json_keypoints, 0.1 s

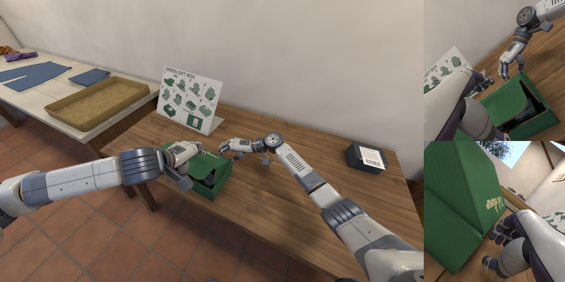R 596 -133 56, 11 47 -88, 34 81 48, 29, tips 15 25 124, 21 70 126, 4 69 126, -12 70 122, -27 72 109. L 461 11 198, 19 -15 -97, -76 61 -24, 96, tips 15 12 123, 21 -106 124, 3 -106 125, -13 -107 122, -28 -104 102. Base. Head -7 45. Camera 130 -10 639, 71 -9 -70, -12 -99 0
{"right": {"points": [582.5, -189.5, 161.3, 587.7, -153.4, 44.3, 604.5, -113.4, 67.8], "thumb": [15.2, 24.9, 124.5], "index": [20.7, 69.5, 125.6], "middle": [3.9, 69.0, 125.7], "ring": [-12.4, 70.2, 121.8], "little": [-27.3, 72.3, 109.3]}, "left": {"points": [438.5, 28.7, 314.5, 417.7, 45.9, 184.0, 505.3, -24.6, 212.2], "thumb": [15.0, 12.2, 122.8], "index": [21.3, -105.9, 124.2], "middle": [3.5, -106.5, 125.3], "ring": [-13.0, -106.6, 122.0], "little": [-27.8, -104.1, 102.4]}, "base": [0.0, 0.0, 0.000], "head": [-0.125, 0.781]}

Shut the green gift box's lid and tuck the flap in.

{"right": {"points": [584.0, -189.1, 160.9, 589.1, -152.8, 44.0, 605.9, -113.0, 67.4], "thumb": [15.4, 24.6, 124.5], "index": [20.7, 68.9, 125.9], "middle": [3.9, 69.0, 125.8], "ring": [-12.5, 70.2, 121.8], "little": [-27.4, 73.0, 109.3]}, "left": {"points": [447.2, 22.5, 301.8, 427.8, 38.3, 170.8, 515.2, -31.8, 200.9], "thumb": [15.2, 13.0, 123.0], "index": [21.2, -105.9, 124.3], "middle": [3.5, -106.7, 125.3], "ring": [-12.9, -106.6, 122.0], "little": [-27.8, -104.2, 102.5]}}
